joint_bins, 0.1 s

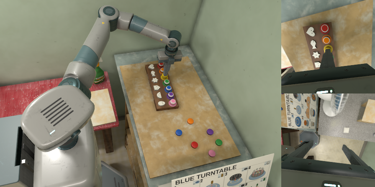R joints 14 134 11 97 138 -106 13, 344 -494 1341, 0 0 -100, 0 -100 0, 128. L joints 113 64 -120 98 -81 80 116, 577 471 937, -1 0 -100, 100 -7 -1, 0. Torso joints 667. Base. Camera 167 -302 1888, 19 56 -81, 97 -24 6

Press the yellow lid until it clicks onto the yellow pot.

127 128 128 128 128 128 128 255 126 128 128 128 127 126 128 0 128 128 128 128
